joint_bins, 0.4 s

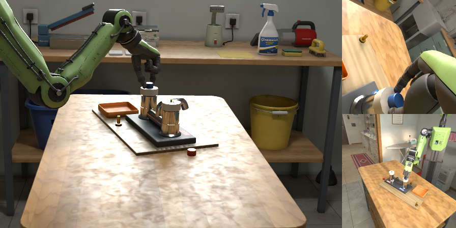R joints 29 6 104 -93 -16, 598 -215 140, 5 -25 -97, 99 17 0, 14, tips 14 26 124, 19 67 126, 6 44 63, -10 42 56. Torso joints 780. Base. Camera -504 -1512 547, 65 70 -28, 74 -67 4

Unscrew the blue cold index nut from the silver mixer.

131 131 124 122 178 64 128 126 128 125 130 128 128 128 135 128 127 134 128 128 128 128
